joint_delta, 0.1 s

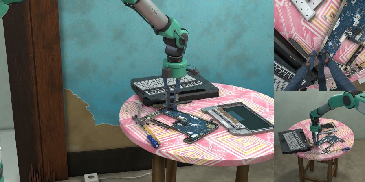R joints -31 57 22 52 0 49 -162, 822 478 26, 0 0 -100, 23 -97 0, 24. Torso joints 164. Camera 347 -1217 821, 17 91 -39, 98 -18 1

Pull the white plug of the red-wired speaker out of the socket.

R500500500500500500500507
